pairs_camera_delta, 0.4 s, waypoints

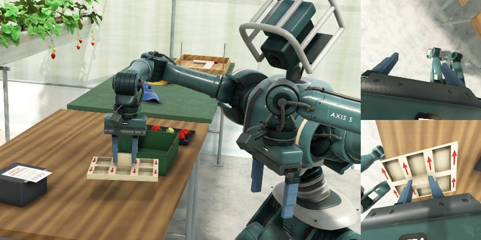R -154 104 1402, -6 96 28, -100 -5 -5, 39. L 182 157 1016, -5 96 28, -35 -28 89, 110. Base. Camera 643, 5 -96 -28

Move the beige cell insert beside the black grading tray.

R: position x=+47 y=-9 z=+38 rotation rx=-2.5 ry=+48.3 rz=+13.5 grip=-3 | L: position x=+0 y=+0 z=+0
